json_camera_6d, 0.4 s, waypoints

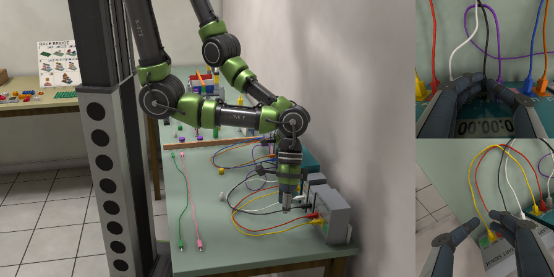R 214 179 1004, 6 77 63, 17 -63 75, 15, tips 0 -17 146, 12 15 147, -12 16 146. L 254 106 1293, -3 87 48, -7 -48 87, 5, tips 0 10 145, 12 -11 146, -12 -12 147. Base. Camera 1508, -2 -90 -44
{"right": {"position": [0.214, 0.179, 1.004], "rotation": [-0.983, -0.064, 0.174, 0.175, -0.633, 0.754], "gripper": 0.015, "thumb": [0.000, -0.017, 0.146], "index": [0.012, 0.015, 0.147], "middle": [-0.012, 0.016, 0.146]}, "left": {"position": [0.254, 0.106, 1.293], "rotation": [-0.997, 0.009, -0.077, -0.072, -0.485, 0.872], "gripper": 0.005, "thumb": [0.000, 0.010, 0.145], "index": [0.012, -0.011, 0.146], "middle": [-0.012, -0.012, 0.147]}, "base": [0.000, 0.000, 0.000]}

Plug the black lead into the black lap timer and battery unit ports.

{"right": {"position": [0.214, 0.179, 1.004], "rotation": [-0.983, -0.064, 0.174, 0.175, -0.633, 0.754], "gripper": 0.016, "thumb": [0.000, -0.017, 0.145], "index": [0.012, 0.016, 0.146], "middle": [-0.012, 0.015, 0.146]}, "left": {"position": [0.267, 0.104, 1.293], "rotation": [-0.997, 0.015, -0.076, -0.074, -0.484, 0.872], "gripper": 0.000, "thumb": [0.000, -0.004, 0.138], "index": [0.012, 0.003, 0.140], "middle": [-0.012, 0.001, 0.141]}, "base": [0.000, 0.000, 0.000]}
